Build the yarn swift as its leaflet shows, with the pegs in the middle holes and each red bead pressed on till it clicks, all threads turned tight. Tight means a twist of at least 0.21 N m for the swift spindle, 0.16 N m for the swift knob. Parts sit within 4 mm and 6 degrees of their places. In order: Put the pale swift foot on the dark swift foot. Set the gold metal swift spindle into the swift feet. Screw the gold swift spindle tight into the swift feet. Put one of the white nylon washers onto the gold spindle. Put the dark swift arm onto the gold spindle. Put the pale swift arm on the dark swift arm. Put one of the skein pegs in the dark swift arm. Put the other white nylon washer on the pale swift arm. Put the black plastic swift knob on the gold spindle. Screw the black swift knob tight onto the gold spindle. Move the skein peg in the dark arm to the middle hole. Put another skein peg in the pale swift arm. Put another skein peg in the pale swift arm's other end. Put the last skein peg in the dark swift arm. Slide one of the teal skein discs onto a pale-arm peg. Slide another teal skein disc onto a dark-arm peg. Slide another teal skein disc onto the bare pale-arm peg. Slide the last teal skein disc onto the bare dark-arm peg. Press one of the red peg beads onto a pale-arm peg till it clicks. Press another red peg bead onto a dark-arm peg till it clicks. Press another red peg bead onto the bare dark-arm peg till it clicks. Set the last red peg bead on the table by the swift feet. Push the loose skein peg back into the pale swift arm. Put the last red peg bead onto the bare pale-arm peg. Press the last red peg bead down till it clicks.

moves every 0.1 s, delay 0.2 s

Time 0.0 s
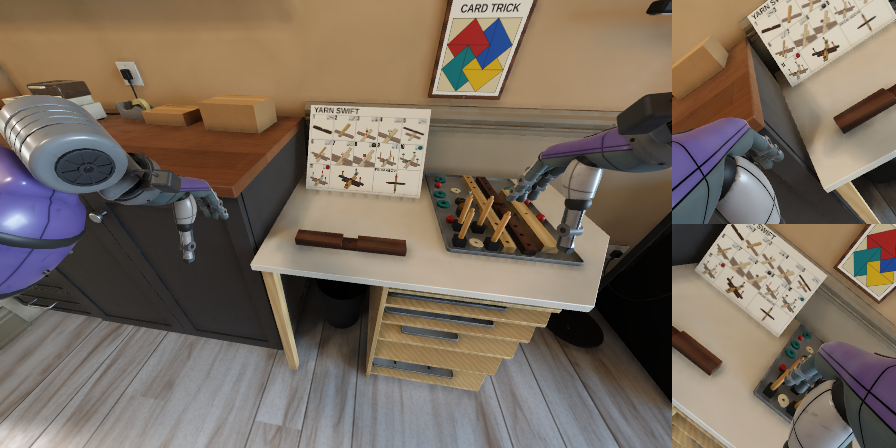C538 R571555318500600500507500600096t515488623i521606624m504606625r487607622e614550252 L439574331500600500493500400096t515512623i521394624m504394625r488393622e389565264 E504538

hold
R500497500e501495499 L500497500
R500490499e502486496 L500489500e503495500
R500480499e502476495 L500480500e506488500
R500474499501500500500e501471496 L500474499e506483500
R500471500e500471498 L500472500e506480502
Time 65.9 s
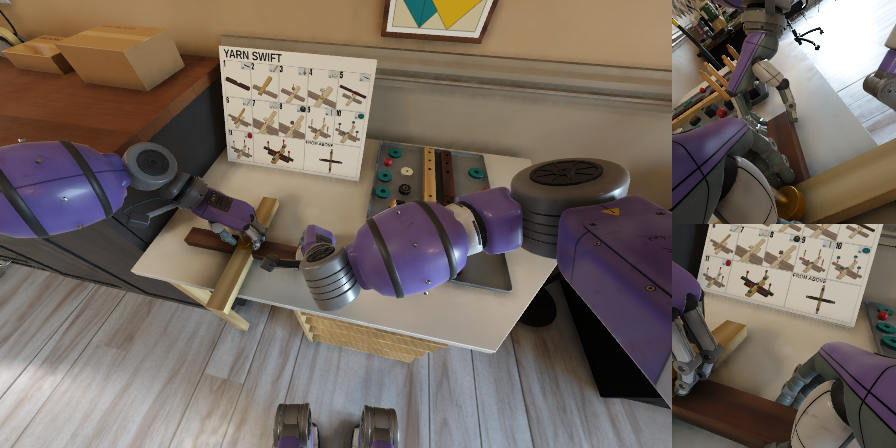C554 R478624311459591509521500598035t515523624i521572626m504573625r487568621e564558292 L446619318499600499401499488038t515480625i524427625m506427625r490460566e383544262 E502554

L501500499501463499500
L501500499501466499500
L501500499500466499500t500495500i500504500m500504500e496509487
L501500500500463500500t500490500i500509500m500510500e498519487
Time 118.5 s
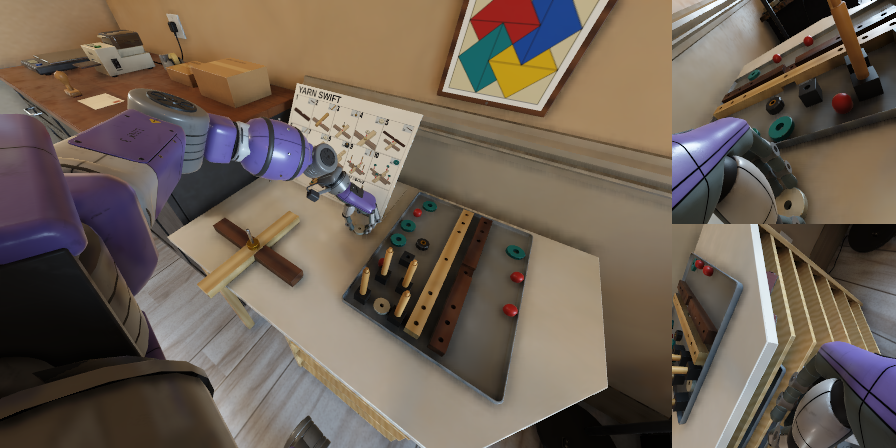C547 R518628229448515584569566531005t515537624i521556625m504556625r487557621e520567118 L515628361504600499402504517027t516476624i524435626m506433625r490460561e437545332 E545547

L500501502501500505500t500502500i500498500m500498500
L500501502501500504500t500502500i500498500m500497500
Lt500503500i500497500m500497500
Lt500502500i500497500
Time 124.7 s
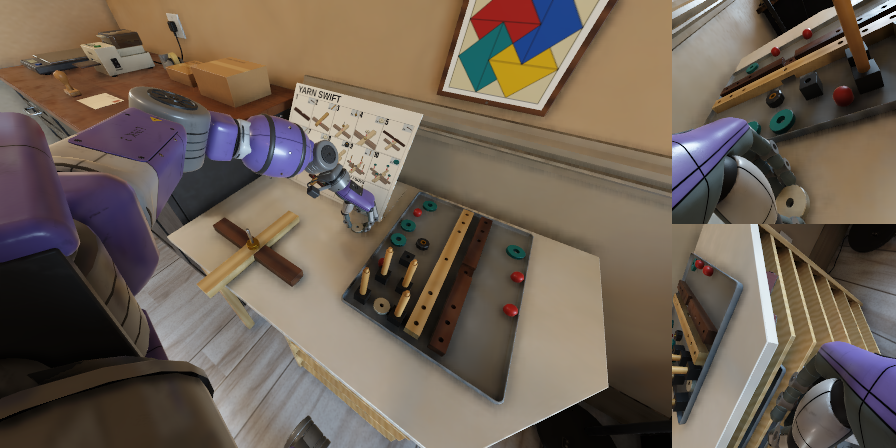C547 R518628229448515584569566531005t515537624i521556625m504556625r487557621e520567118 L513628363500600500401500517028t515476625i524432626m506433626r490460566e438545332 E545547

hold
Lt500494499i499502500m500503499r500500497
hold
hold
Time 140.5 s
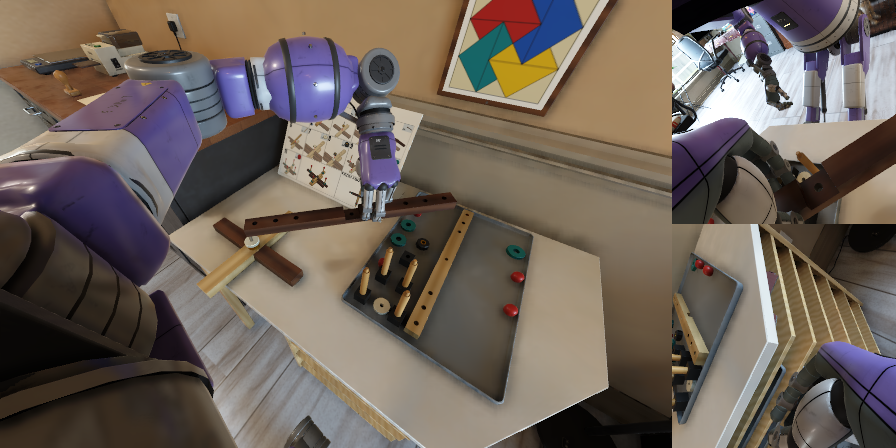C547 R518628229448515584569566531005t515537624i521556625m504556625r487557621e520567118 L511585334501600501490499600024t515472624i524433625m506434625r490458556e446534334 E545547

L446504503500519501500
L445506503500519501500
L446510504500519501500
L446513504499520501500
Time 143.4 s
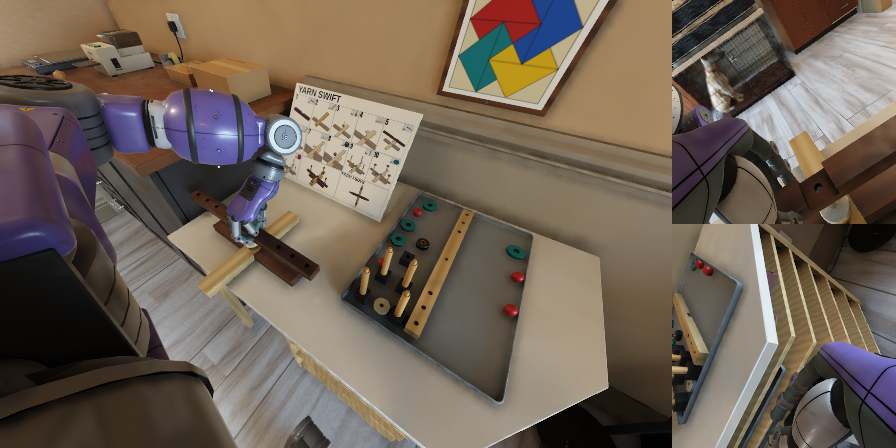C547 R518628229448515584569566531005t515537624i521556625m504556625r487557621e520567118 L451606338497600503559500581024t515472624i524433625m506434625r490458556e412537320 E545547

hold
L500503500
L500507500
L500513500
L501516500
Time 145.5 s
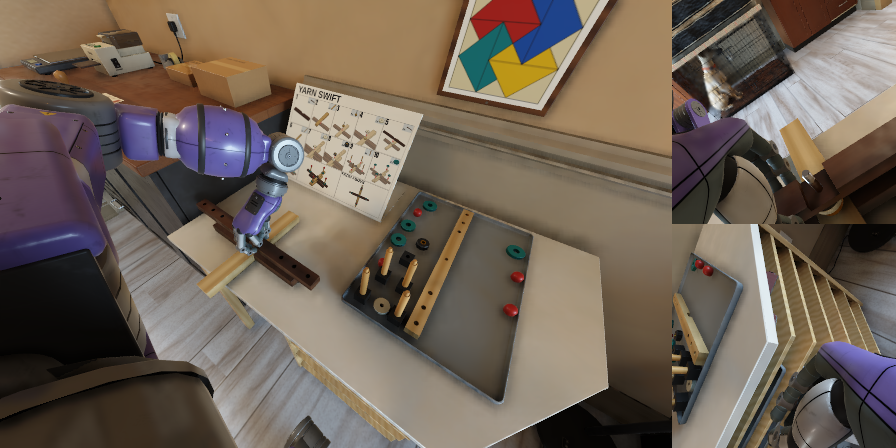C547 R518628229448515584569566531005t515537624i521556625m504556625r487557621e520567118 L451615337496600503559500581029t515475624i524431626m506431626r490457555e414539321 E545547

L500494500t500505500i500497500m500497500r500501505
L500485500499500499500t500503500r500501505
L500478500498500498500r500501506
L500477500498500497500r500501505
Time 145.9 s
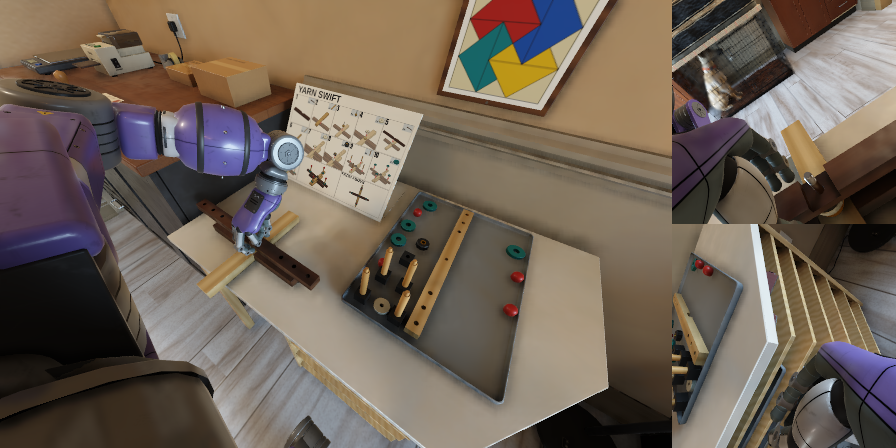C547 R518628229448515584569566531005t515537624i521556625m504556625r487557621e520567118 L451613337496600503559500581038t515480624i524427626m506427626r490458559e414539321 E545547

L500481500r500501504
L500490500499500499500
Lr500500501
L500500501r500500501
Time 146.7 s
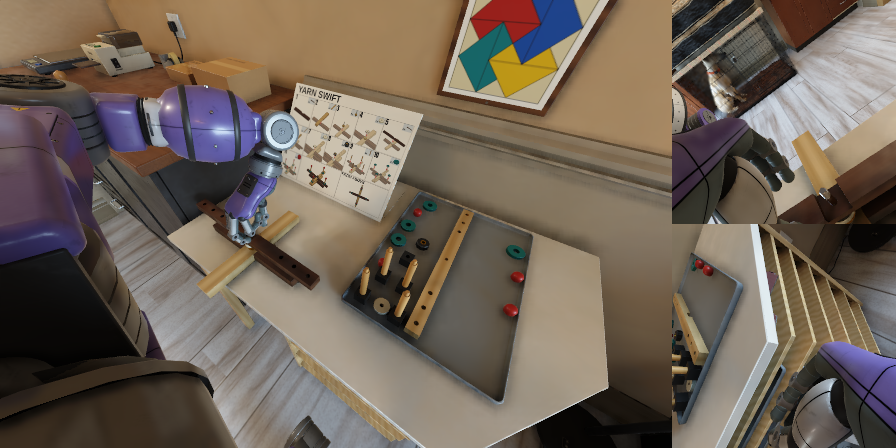C547 R518628229448515584569566531005t515537624i521556625m504556625r487557621e520567118 L451604338500600500559500580038t515480624i524427626m506427626r490460566e411537319 E545547

L528497501500489500500
L539496501500485500500
L547495501500482500500
L551495500500481500500
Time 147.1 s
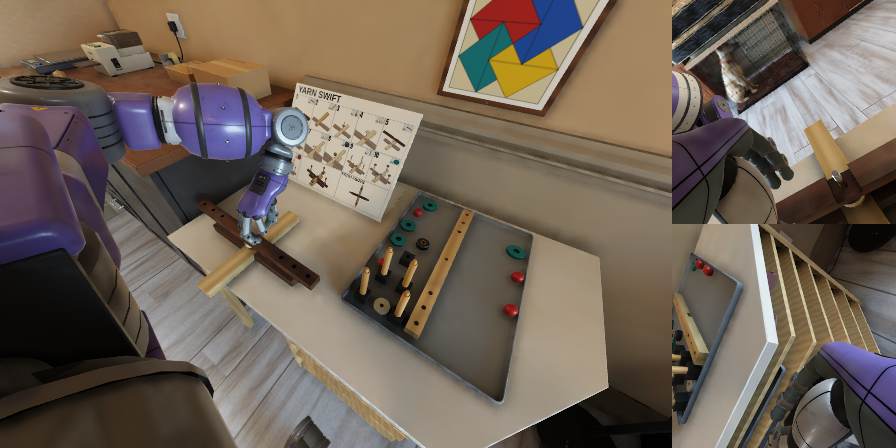C547 R518628229448515584569566531005t515537624i521556625m504556625r487557621e520567118 L462603338500600500548500588043t515482624i524424626m506424626r490460566e417538323 E545547

L552495500500481499500
L552496500500480499500
L551497501500480499500
L553498501500480500500e530502510
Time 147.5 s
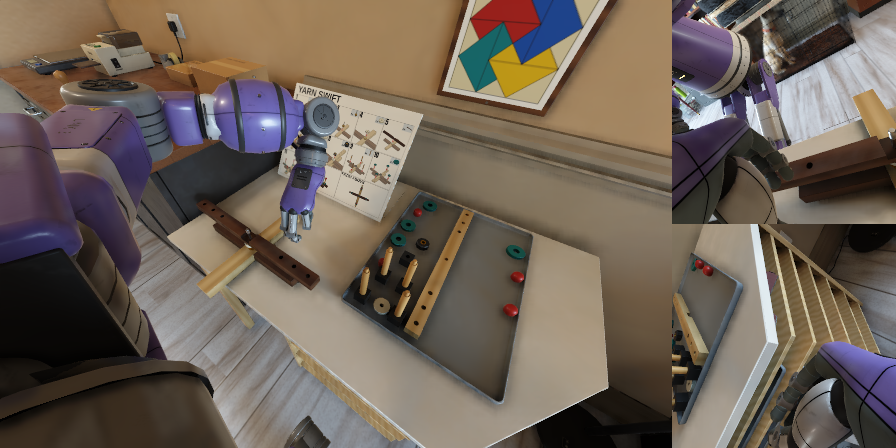C547 R518628229448515584569566531005t515537624i521556625m504556625r487557621e520567118 L480602338500600500526500597043t515482624i524424626m506424626r490460566e426540328 E545547

L552499501500480500500e531501509
L551500501500480499500e531502508
L552501501500480499500
L552503501501481499500
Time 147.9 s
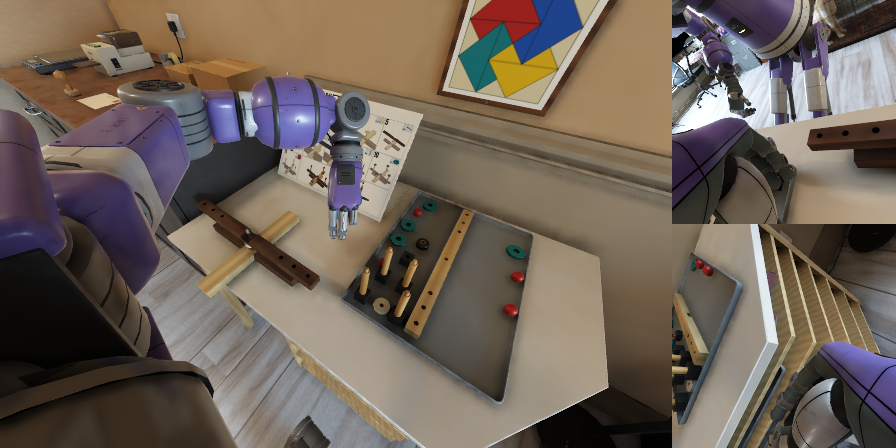C547 R518628229448515584569566531005t515537624i521556625m504556625r487557621e520567118 L502601338499600499497501600043t515482624i524424626m506424626r490460566e439542333 E545547

L552505500501481499500
L550508500501480499500
L550510501501480500500
L551512502501480499500e532505499
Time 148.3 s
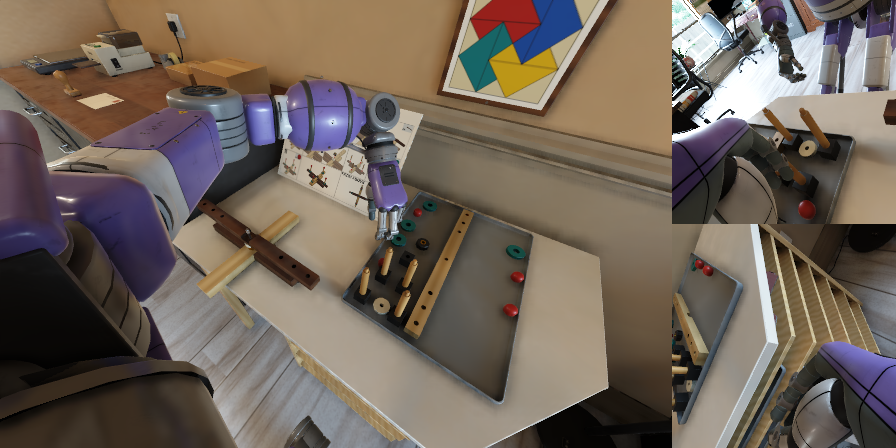C547 R518628229448515584569566531005t515537624i521556625m504556625r487557621e520567118 L523602338500600499469500595043t515482624i524424626m506424626r490460566e452544335 E545547

L552513501500480499500
L551513501500480499500
L551515501501481499500
L551516501501481499500
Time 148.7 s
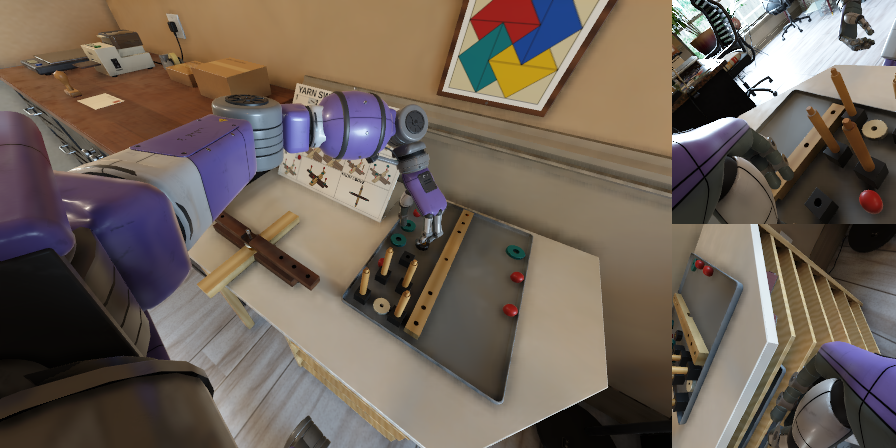C547 R518628229448515584569566531005t515537624i521556625m504556625r487557621e520567118 L545607339499600499444501583043t515482624i524424626m506424626r490460566e466547334 E545547

L547517501501482500500
L541518501501484500500
L527515501502489499500
L516512501501494499500
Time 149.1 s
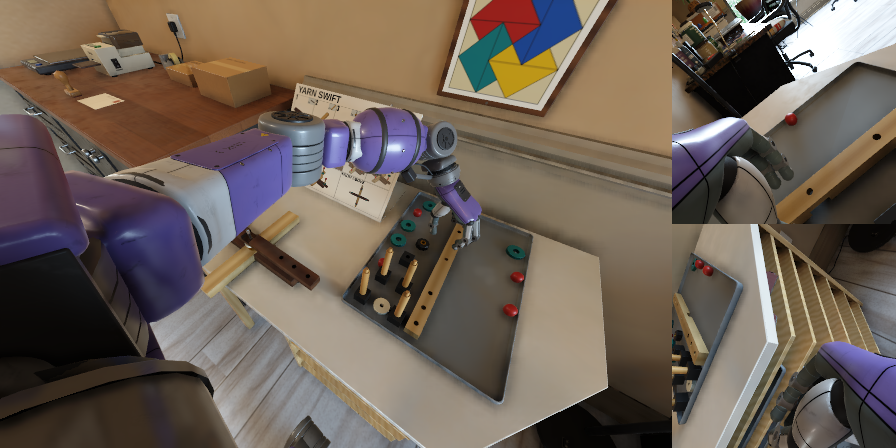C547 R518628229448515584569566531005t515537624i521556625m504556625r487557621e520567118 L565613339499600499424500565043t515482624i524424626m506424626r490460566e481551330 E545547

L506507502
L502504501501499500500
hold
hold
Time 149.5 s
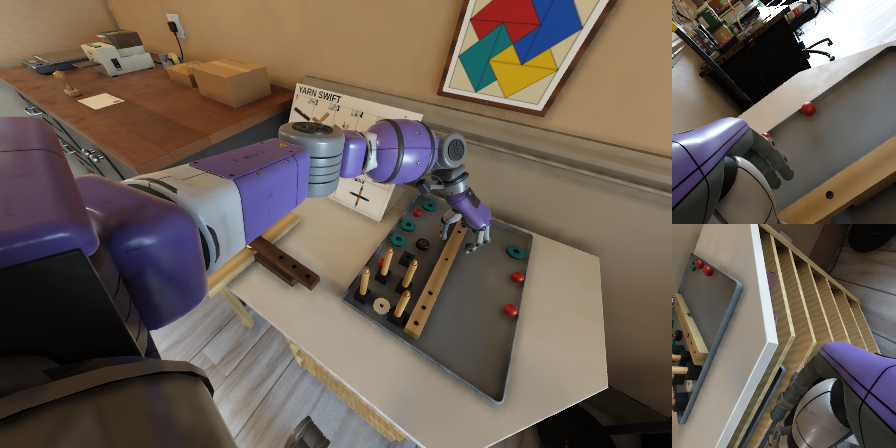C547 R518628229448515584569566531005t515537624i521556625m504556625r487557621e520567118 L571617339500600499419500559043t515482624i524424626m506424626r490460566e488553327 E545547

L500500500
hold
L500501500
L500504500e501499500
L500509500e502501499
L500517500
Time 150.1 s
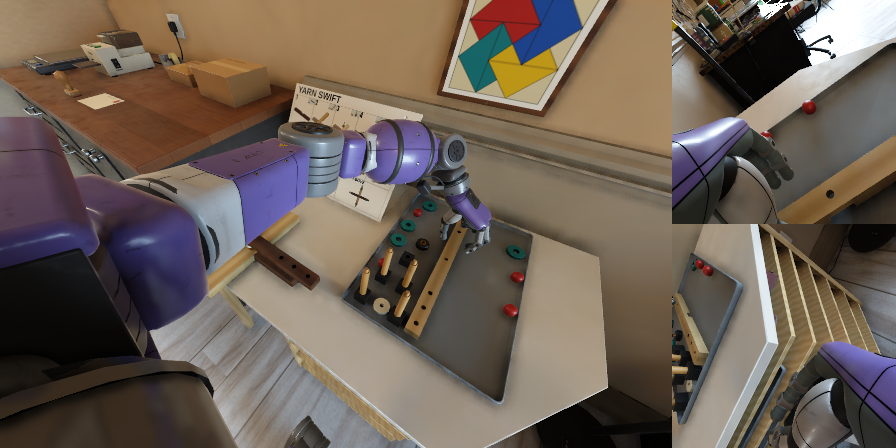C547 R518628229448515584569566531005t515537624i521556625m504556625r487557621e520567118 L571617339500600500419500558043t515482624i524424626m506424626r490460566e488553327 E545547

L500523500t500499500i500501500m500501500
L500521500t501494499i500504499m500503499r500500499
L500513499t500498500i500502500m500502500r500501500
L500506500i500501500m500501500
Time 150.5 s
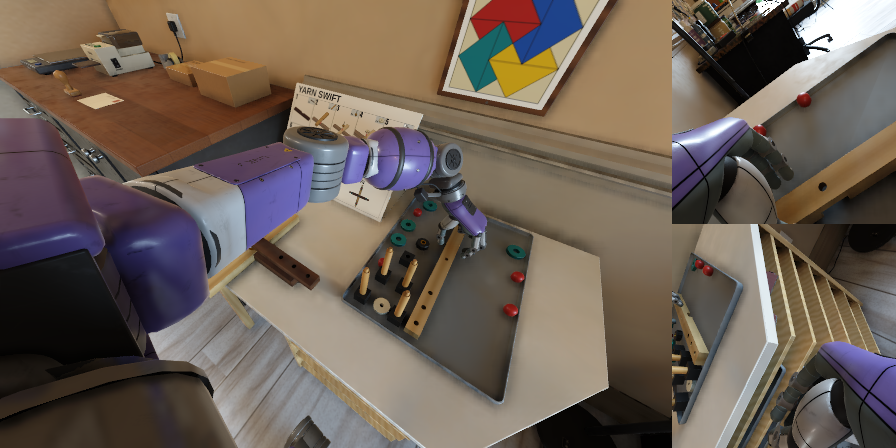C547 R518628229448515584569566531005t515537624i521556625m504556625r487557621e520567118 L571623339500600500419500558043t515482624i524424626m506424626r490460566e490556326 E545547

Lr500500501
Lt500501500
Lt500498500i500503500m500503500
Lt500492500i500509500m500509500
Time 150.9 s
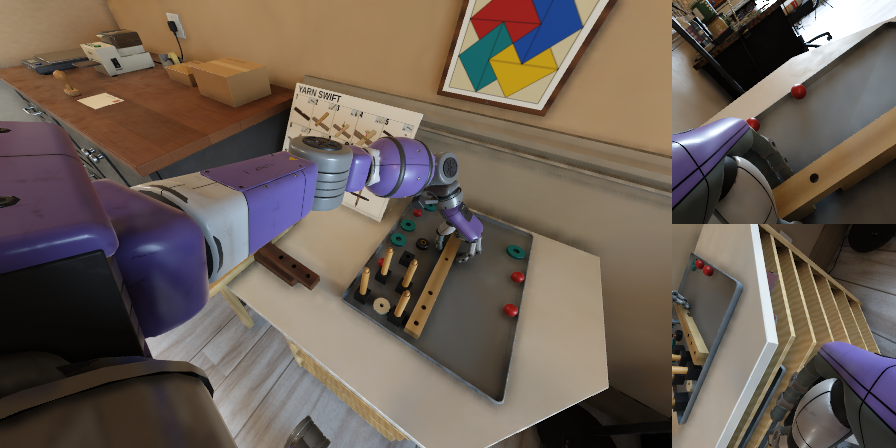C547 R518628229448515584569566531005t515537624i521556625m504556625r487557621e520567118 L571627339500600500419500558039t515480624i524426626m506426625r490460566e491558324 E545547

Lt500488500i500513500m500512500
Lt500489500i500511500m500511500
Lt501495499i499504499m500503499r500500499
Lt502481494i498509496m499508495r500500497
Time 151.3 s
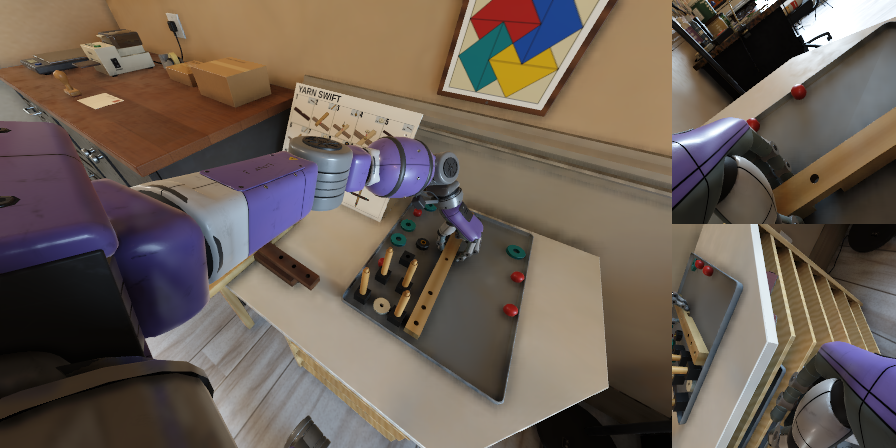C547 R518628229448515584569566531005t515537624i521556625m504556625r487557621e520567118 L571627339500600500419500558026t515475625i524434626m506433626r490460567e491558324 E545547

Lt504468487i497515494m499514492
Lt504464485i497518493m499516492r500500497
Lt504464485i497520493m499518492r500500497
Lr500500497
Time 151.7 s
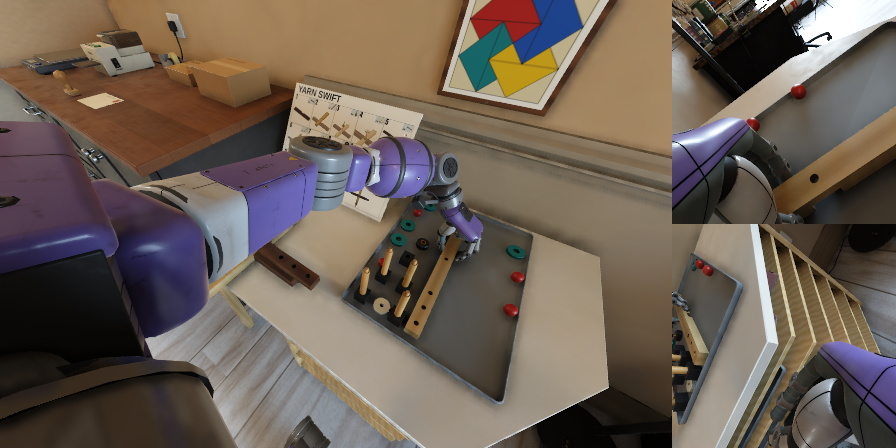C547 R518628229448515584569566531005t515537624i521556625m504556625r487557621e520567118 L571627339500600500419500558024t515473624i524434626m506434625r490460564e491558324 E545547

Lr500500497
Lr500500497
hold
Lr500499497
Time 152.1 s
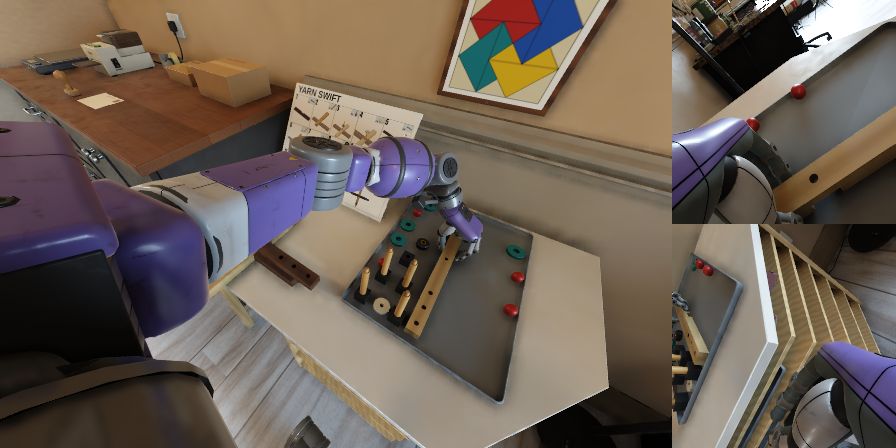C547 R518628229448515584569566531005t515537624i521556625m504556625r487557621e520567118 L571627339500600500419500558024t515473624i523434625m506434625r490460560e491558324 E545547

hold
L500496500
L500490500r500499499
L500480500
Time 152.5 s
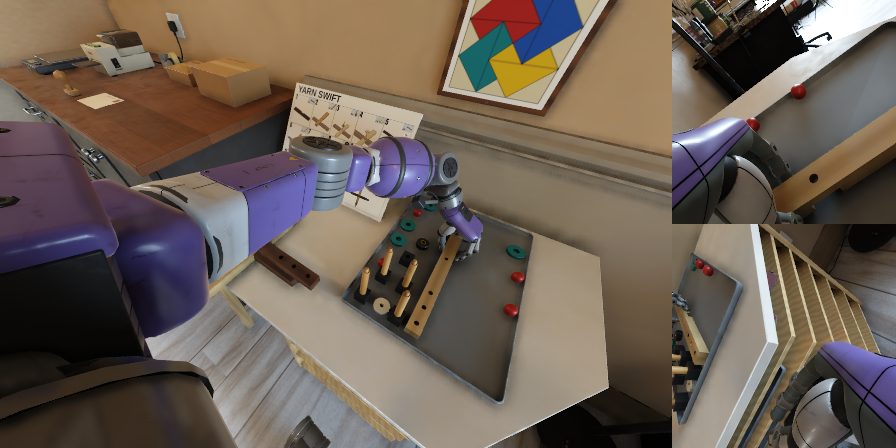C547 R518628229448515584569566531005t515537624i521556625m504556625r487557621e520567118 L571627339500600500419500558024t515473624i523434625m506434625r490459557e491558324 E545547

L500469500
L500459500r500499499e491477510
L500454500e490474509
L500451500e492474508
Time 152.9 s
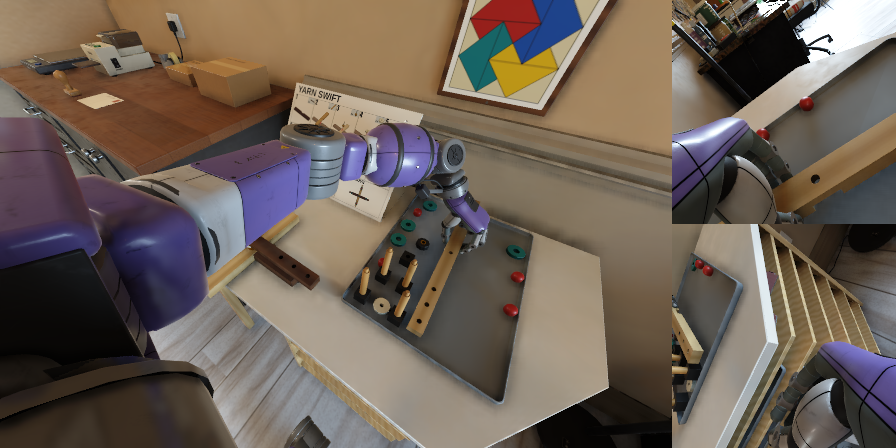C547 R518628229448515584569566531005t515537624i521556625m504556625r487557621e520567118 L571617339500600500419500558024t515473624i523434626m506434625r490458556e489554327 E545547

L499452500499500500500e493477506
L500451500e497475505
L500451500
L500451500
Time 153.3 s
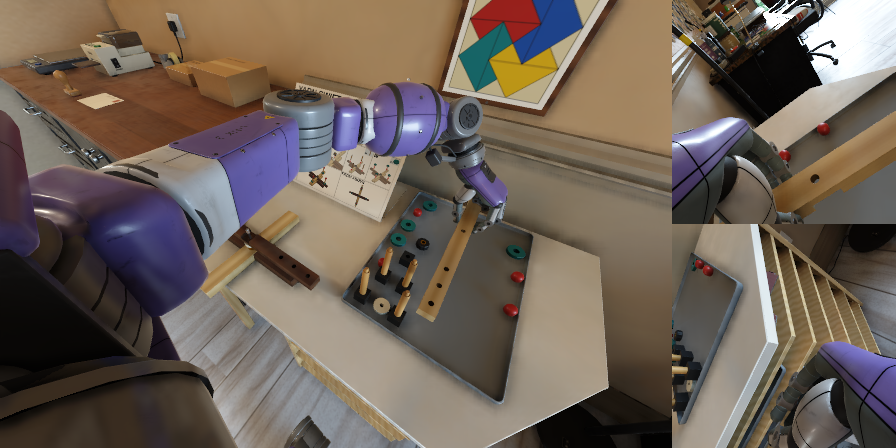C547 R518628229448515584569566531005t515537624i521556625m504556625r487557621e520567118 L571598339500600500419500558024t515473624i523434626m505434625r490457555e485544330 E545547

L500452500
L500452500
L500451500e505475498
L500453500e506474497
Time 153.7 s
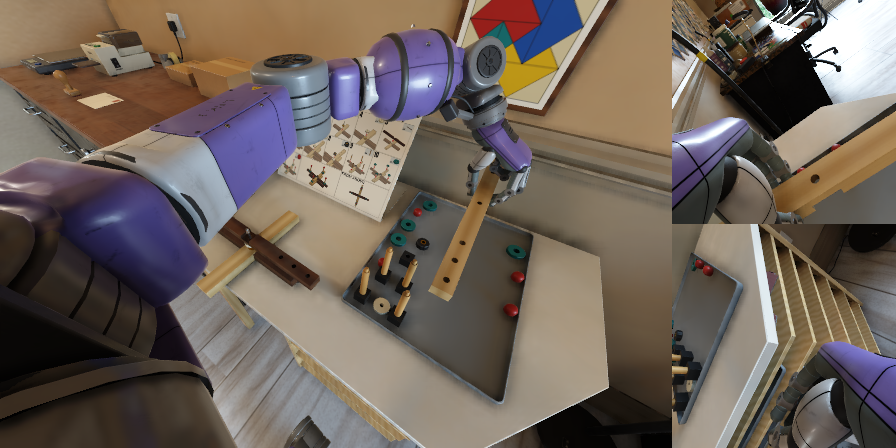C547 R518628229448515584569566531005t515537624i521556625m504556625r487557621e520567118 L571578339500600500419500558024t515473624i523434626m505434625r490457555e484534331 E545547

L500456500e507476496
L500463500
L500472500
L500486500
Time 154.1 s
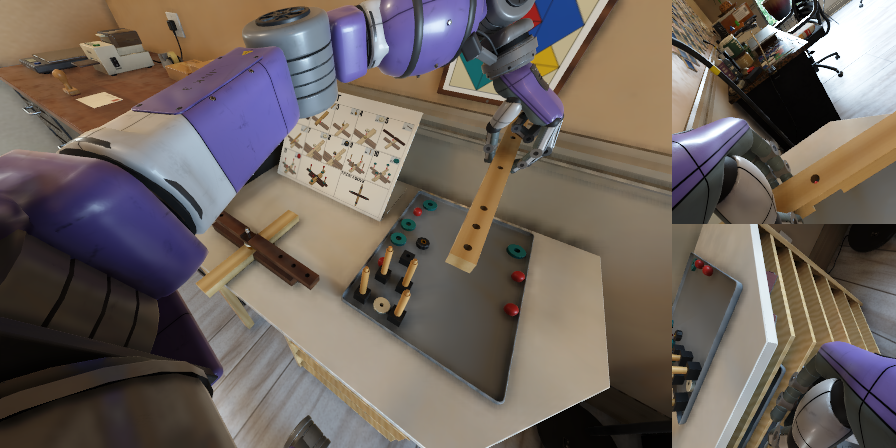C547 R518627229448515584569566531005t515537624i521556625m504556625r487557621e520566118 L571558339500600500419500558024t515473624i523434626m505434625r490457555e486524330 E545547

hold
hold
hold
Lt503465485m500518493
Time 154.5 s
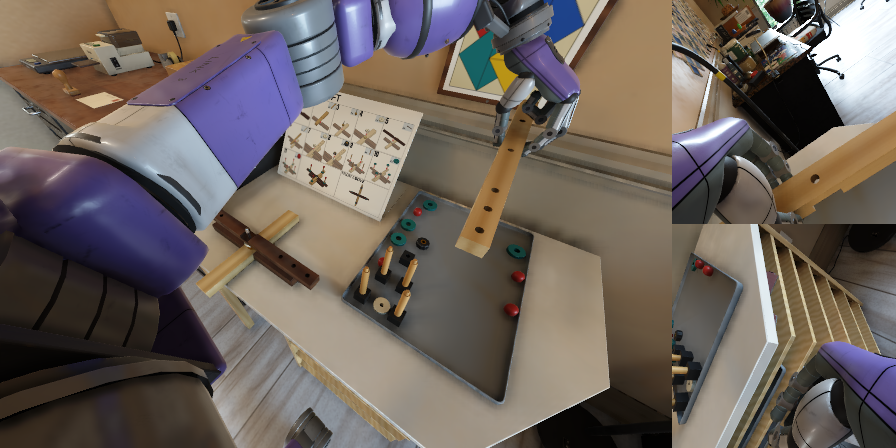C547 R518627229448515584569566531005t515537624i521556625m504556625r487557621e520566118 L571553339500600500419500558024t515473624i523434626m505434625r490457555e487520329 E545547

B500500501
B499504509
B497511524
B494519543
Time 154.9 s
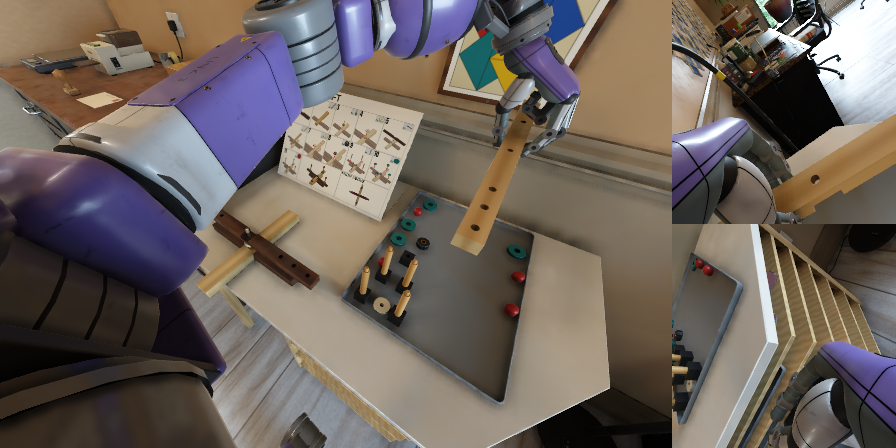C547 R518627229448515584569566531005t515537624i521556625m504556625r487557621e520566118 L571553339500600500419500558024t514473624i523434626m506434625r490457555e487521329 E545547

B492525557
B490529567
B490531569
B490530568
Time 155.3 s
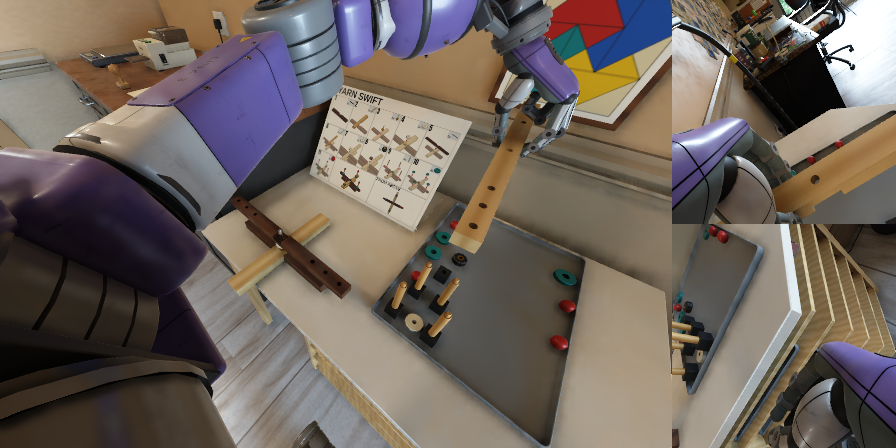C547 R518627229448515584569566531005t515537624i521556625m504556625r487557621e519566116 L571553339500600500419500558024t514473624i523434626m506434625r490457555e491521328 E545547

B492526560
L500499499 B494520546
B496512529
B498505512
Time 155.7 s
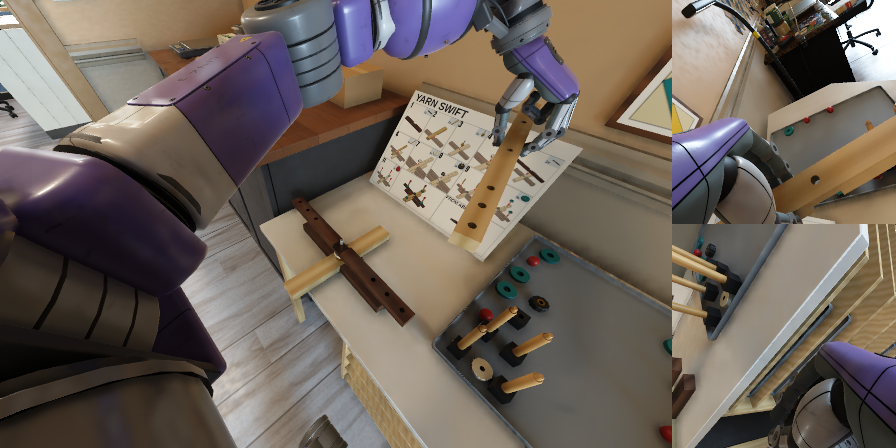C547 R518627229448515584569566531005t515537624i521556625m504556625r487557621e520566116 L571553339501600500419501558024t514473624i523434626m506434625r490457555e491521328 E545547

hold
hold
hold
hold
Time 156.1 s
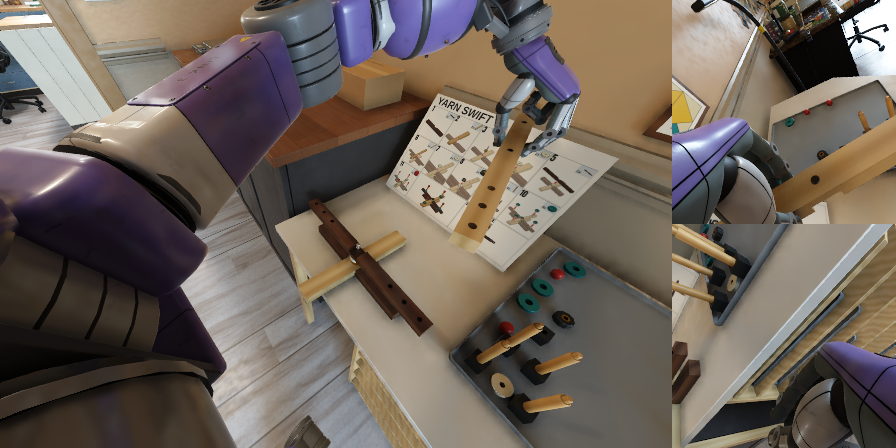C547 R518627229448515584569566531005t515537624i521556625m504556625r487557621e520566118 L571553339500600500419500558024t514473624i523434626m506434625r490457555e487521329 E545547

hold
hold
L500499500
L500493500t505465485
L499487500
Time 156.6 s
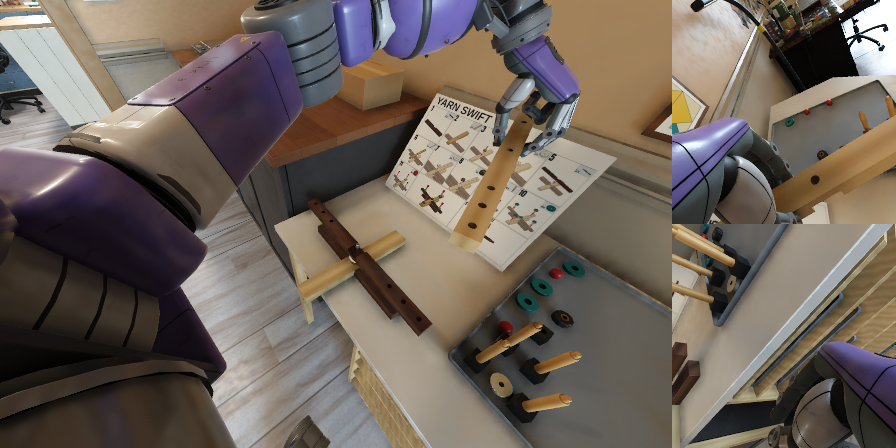C547 R518627229448515584569566531005t515537624i521556625m504556625r487557621e520566118 L571553339500600500419500558024t514473624i523434626m506434625r490457555e487521329 E545547

L493483499500501500500
L485484499500503500500
L474495498500505500500
L465508497500507501500
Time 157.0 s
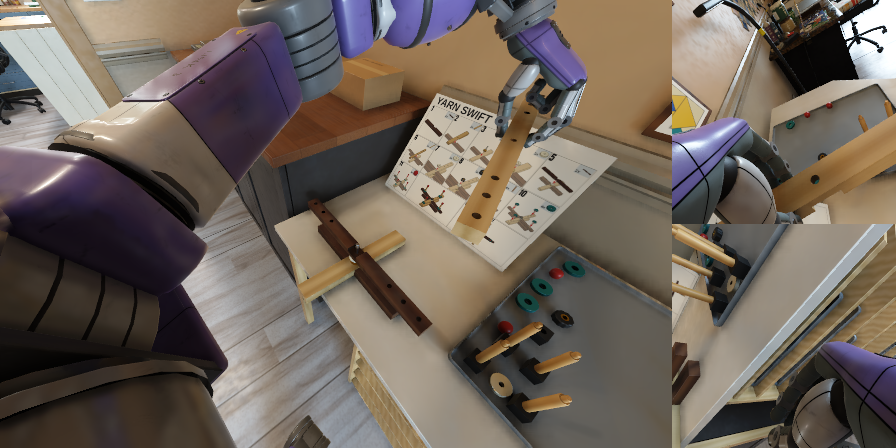C547 R518627229448515584569566531005t515537624i521556625m504556625r487557621e520566118 L569548339500600500419500559024t514473624i523434626m506434625r490457555e487519329 E545547

L460521497500508501500
L458528497499509501500e460515510
L459535497499509501500e461516508
L463538497499508500500
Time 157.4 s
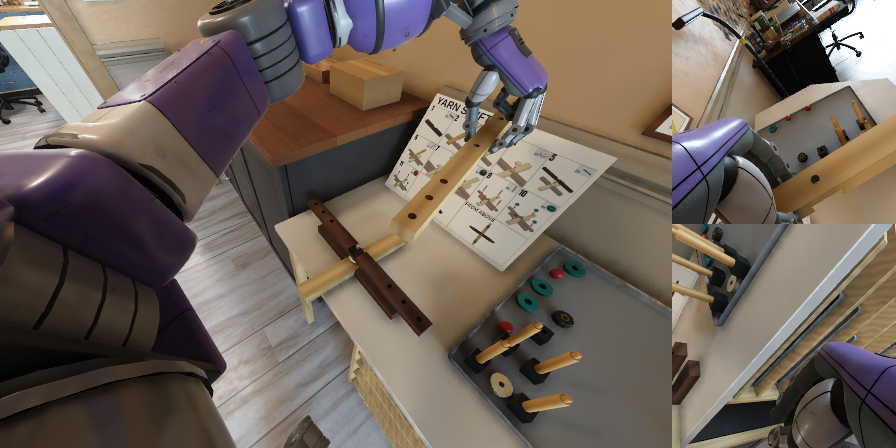C547 R518627229448515584569566531005t515537624i521556625m504556625r487557621e520566118 L555552338500600501425499567024t514473624i523434626m506434625r490457555e475521333 E545547

L465541498500507501500
L466541498500507501500
L466542498500507501500
L468541497499506500500e472515498
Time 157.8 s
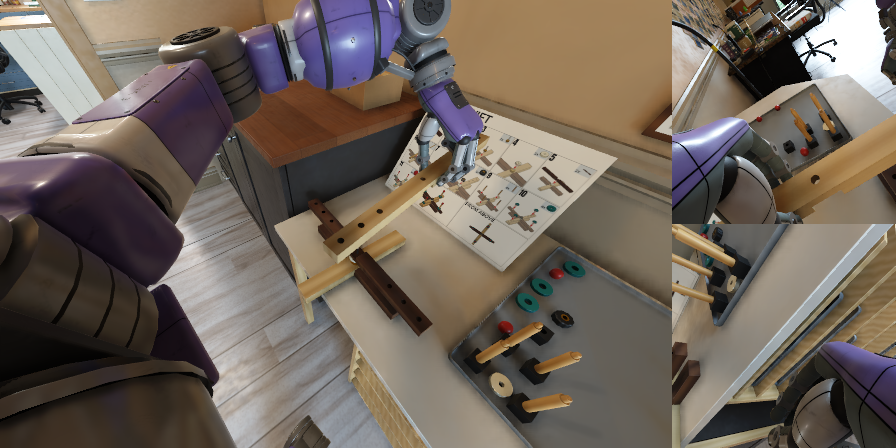C547 R518627229448515584569566531005t515537624i521556625m504556625r487557621e520566118 L540568337500600501433499574024t514473624i523434626m506434625r490457555e459529335 E545547

L469541497499506500500e475514497
L469543497500506501500e476513496
L472540498500506501500e481512496
L477536499500505501500e485510496
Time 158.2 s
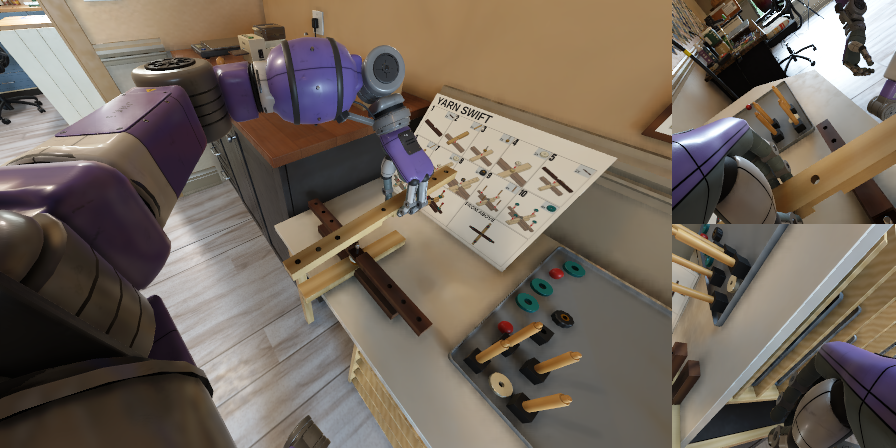C547 R518627229448515584569566531005t515537624i521556625m504556625r487557621e520566118 L526586336500600501440499580024t514473624i523434626m506434625r490457555e447536335 E545547

L484527499
L491517499500502500500
L497508500
L499503500
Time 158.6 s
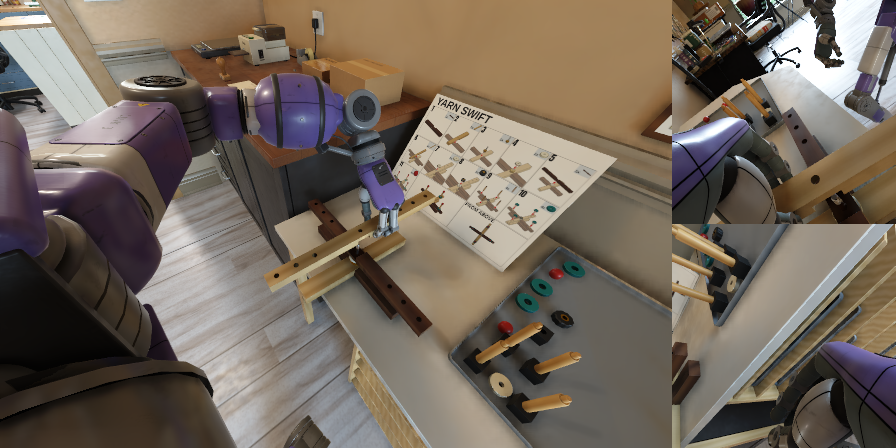C547 R518627229448515584569566531005t515537624i521556625m504556625r487557621e520566118 L518600335499600501445499584024t514473624i523434626m506434625r490457555e440541333 E545547

hold
hold
hold
L501501501499499502500
L501503501498499503500t506465485
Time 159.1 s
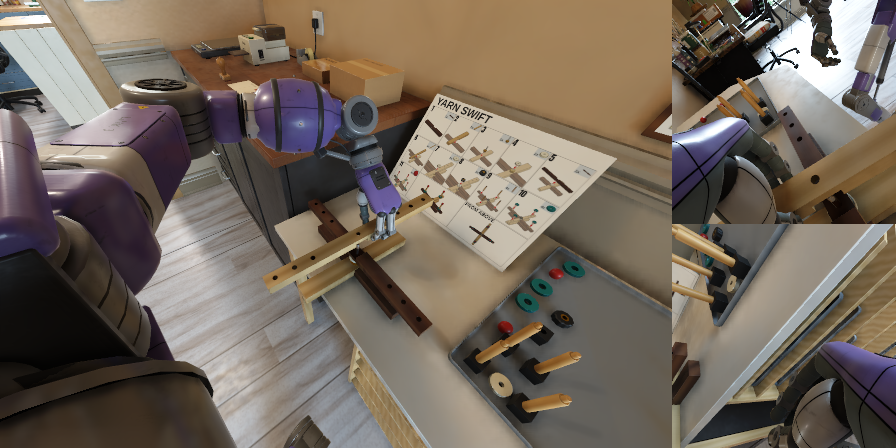C547 R518627229448515584569566531005t515537624i521556625m504556625r487557621e520566118 L517601335499600501446499584024t514473624i523434626m506434625r490457555e440541333 E545547

L501508501497499503500
L501512500498499502500
L500513500499499501500
L500512500
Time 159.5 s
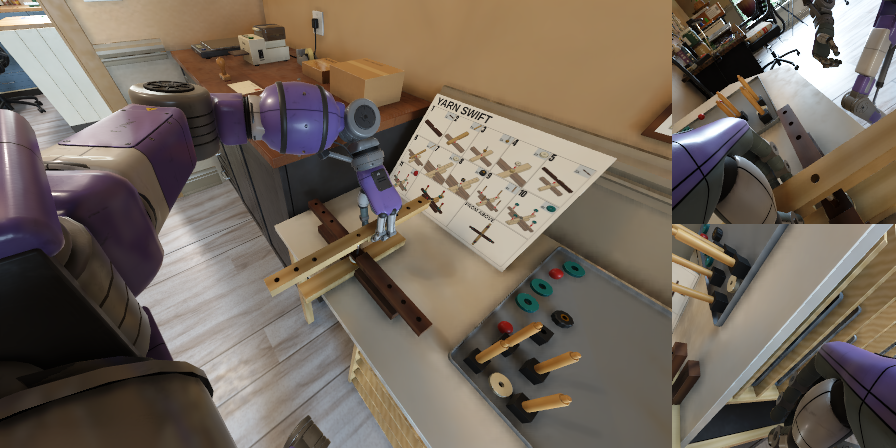C547 R518627229448515584569566531005t515537624i521556625m504556625r487557621e520566118 L518603335496600498445499583024t515473624i523434626m506434625r490457555e442542333 E545547

L500510500
L500507500
L500505500
L500503500
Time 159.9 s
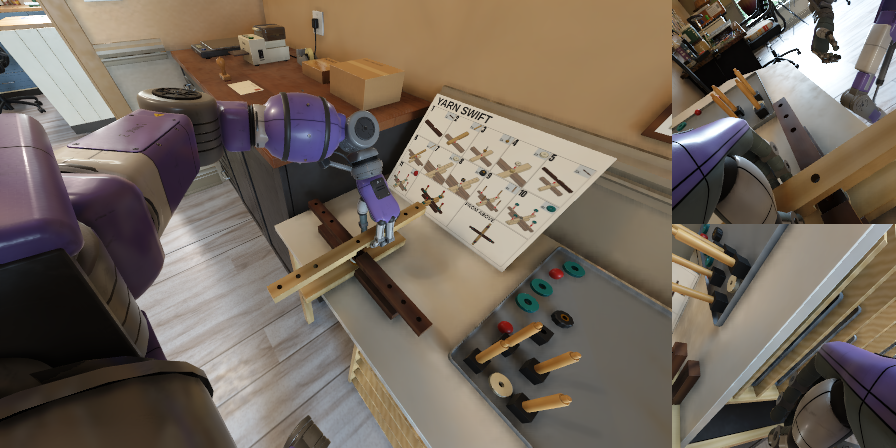C547 R518627229448515584569566531005t515537624i521556625m504556625r487557621e520566118 L518608335496600498444500583024t516473624i523434626m506434625r490457555e443544333 E545547

hold
L500500500
hold
Lt503464484
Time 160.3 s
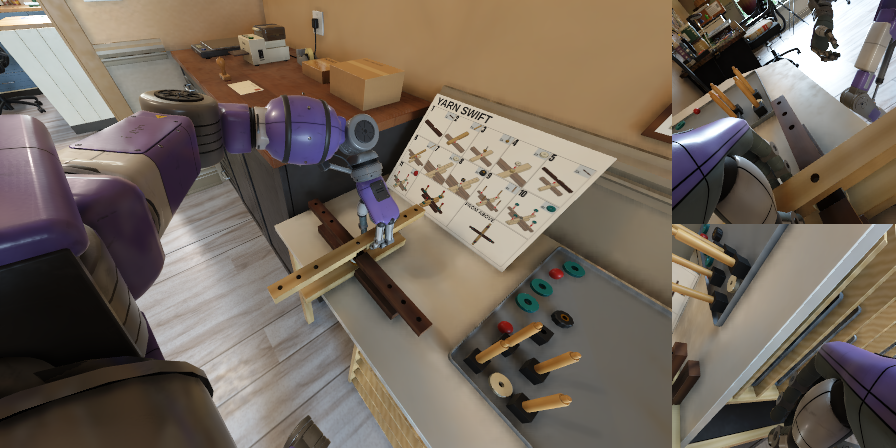C547 R518627229448515584569566531005t515537624i521556625m504556625r487557621e520566118 L518609335496600498444499583024t516473624i523434626m506434625r490457555e443545333 E545547

hold
L501501500
L501502500500502500500
L500502500500503501500
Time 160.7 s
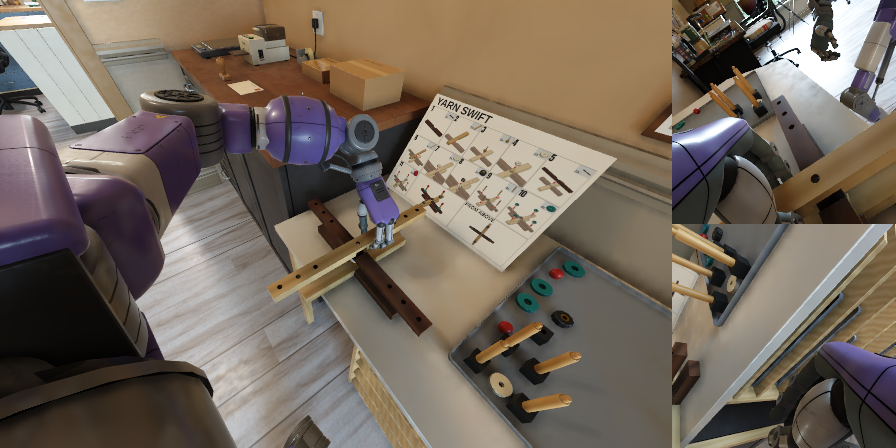C547 R518627229448515584569566531005t515537624i521556625m504556625r487557621e520566118 L518610336496600498444500583024t515473624i523434626m506434625r490457555e443545333 E545547

L500502500499503501500
hold
L501501500500500500500
L500501500
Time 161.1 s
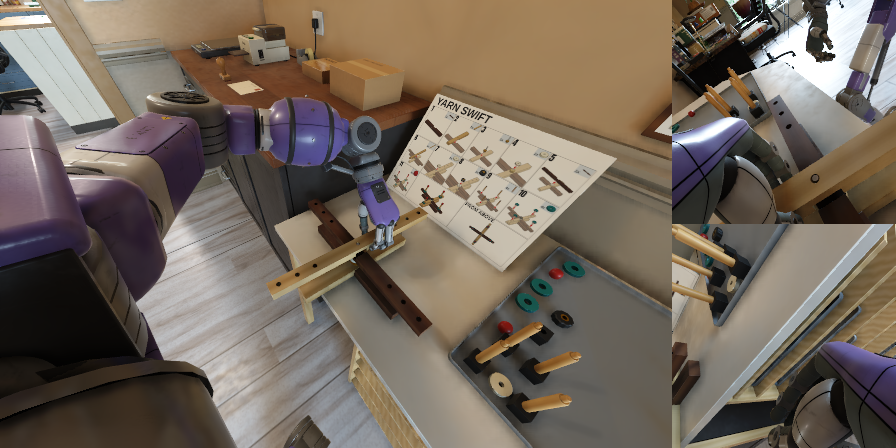C547 R518627229448515584569566531005t515537624i521556625m504556625r487557621e520566118 L518611336495600497447500585024t515473624i523434626m506434626r490457555e444546333 E545547

L499501500
L499501500
L500501499
L501501499
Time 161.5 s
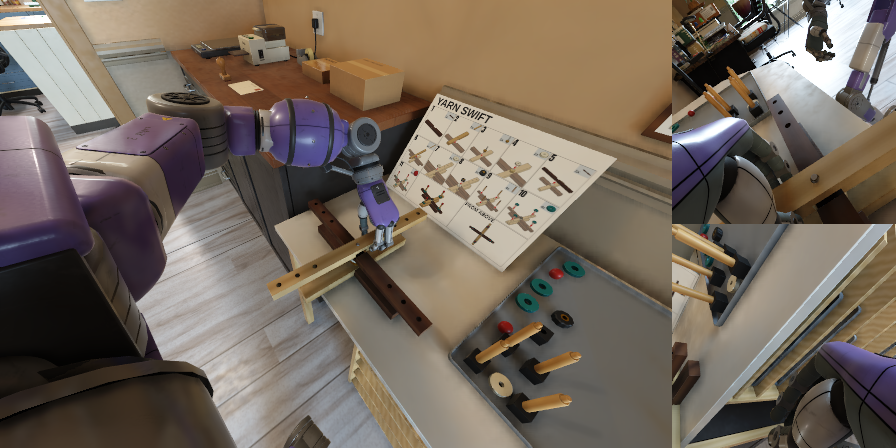C547 R518627229448515584569566531005t515537624i521556625m504556625r487557621e520566118 L518611336495600498447499585024t515473624i523434626m506434626r490457555e445546333 E545547

L501501499
L500501500
L500502500
L500502501
